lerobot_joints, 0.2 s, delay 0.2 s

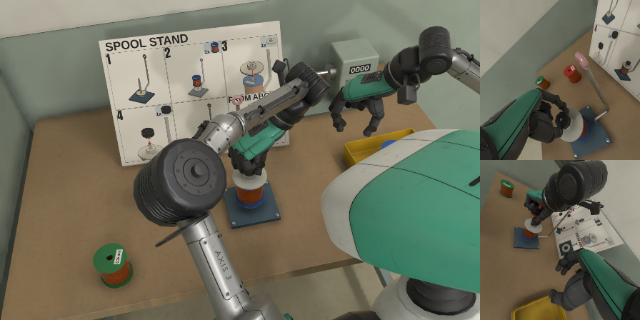R joints 96 56 -44 118 88 -90 18, 500 -148 178, 0 0 -100, 76 65 0, 37, tips 15 21 124, 24 73 125, 6 73 126, -10 40 66, -22 39 60. L joints 146 11 -115 87 106 -109 143, 538 71 129, 1 1 -100, -17 -99 -1, 5, tips 1 -33 124, 31 -62 126, 6 -44 69, -10 -41 62, -22 -40 56. Torso joints 106. Base. Camera -39 310 795, 65 -25 -72, -40 -91 -5
{"right_j1.pos": 95.6, "right_j2.pos": 55.8, "right_j3.pos": -43.6, "right_j4.pos": 118.3, "right_j5.pos": 87.6, "right_j6.pos": -89.8, "right_j7.pos": 18.4, "right_grip.pos": 39, "right_thumb_x.pos": 15.1, "right_thumb_y.pos": 20.9, "right_thumb_z.pos": 123.9, "right_index_x.pos": 23.6, "right_index_y.pos": 73.3, "right_index_z.pos": 125.0, "right_middle_x.pos": 6.0, "right_middle_y.pos": 73.4, "right_middle_z.pos": 125.5, "right_ring_x.pos": -9.7, "right_ring_y.pos": 39.9, "right_ring_z.pos": 66.0, "right_little_x.pos": -21.5, "right_little_y.pos": 39.1, "right_little_z.pos": 59.7, "left_j1.pos": 146.4, "left_j2.pos": 10.8, "left_j3.pos": -115.1, "left_j4.pos": 87.1, "left_j5.pos": 106.2, "left_j6.pos": -108.9, "left_j7.pos": 142.9, "left_grip.pos": 5, "left_thumb_x.pos": 1.2, "left_thumb_y.pos": -33.1, "left_thumb_z.pos": 123.9, "left_index_x.pos": 30.9, "left_index_y.pos": -61.6, "left_index_z.pos": 125.6, "left_middle_x.pos": 6.2, "left_middle_y.pos": -44.4, "left_middle_z.pos": 69.1, "left_ring_x.pos": -9.7, "left_ring_y.pos": -41.2, "left_ring_z.pos": 61.9, "left_little_x.pos": -21.5, "left_little_y.pos": -40.4, "left_little_z.pos": 55.6, "t1.pos": 106.4, "forward.pos": 0.0, "left.pos": 0.0, "turn_left.pos": 0.0}

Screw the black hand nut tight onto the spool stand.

{"right_j1.pos": 95.7, "right_j2.pos": 55.8, "right_j3.pos": -43.6, "right_j4.pos": 118.3, "right_j5.pos": 87.6, "right_j6.pos": -89.8, "right_j7.pos": 18.4, "right_grip.pos": 39, "right_thumb_x.pos": 15.3, "right_thumb_y.pos": 20.7, "right_thumb_z.pos": 123.9, "right_index_x.pos": 23.6, "right_index_y.pos": 73.5, "right_index_z.pos": 125.0, "right_middle_x.pos": 6.0, "right_middle_y.pos": 72.9, "right_middle_z.pos": 124.8, "right_ring_x.pos": -9.8, "right_ring_y.pos": 40.0, "right_ring_z.pos": 66.4, "right_little_x.pos": -21.1, "right_little_y.pos": 39.1, "right_little_z.pos": 59.7, "left_j1.pos": 146.4, "left_j2.pos": 10.8, "left_j3.pos": -115.1, "left_j4.pos": 87.2, "left_j5.pos": 106.1, "left_j6.pos": -108.8, "left_j7.pos": 142.9, "left_grip.pos": 13, "left_thumb_x.pos": 1.3, "left_thumb_y.pos": -26.6, "left_thumb_z.pos": 124.0, "left_index_x.pos": 29.6, "left_index_y.pos": -67.0, "left_index_z.pos": 125.5, "left_middle_x.pos": 6.2, "left_middle_y.pos": -44.4, "left_middle_z.pos": 69.2, "left_ring_x.pos": -9.8, "left_ring_y.pos": -41.1, "left_ring_z.pos": 62.0, "left_little_x.pos": -21.1, "left_little_y.pos": -40.4, "left_little_z.pos": 55.2, "t1.pos": 106.4, "forward.pos": 0.0, "left.pos": 0.0, "turn_left.pos": 0.0}
